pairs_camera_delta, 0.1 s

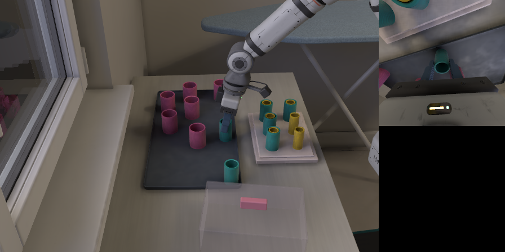R 108 -6 1339, -14 79 60, -24 56 -80, 36. Camera 821, -4 -82 -57

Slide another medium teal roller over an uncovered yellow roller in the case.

position x=+0 y=-6 z=-4 rotation rx=+0.0 ry=-0.1 rz=+0.1 grip=-4
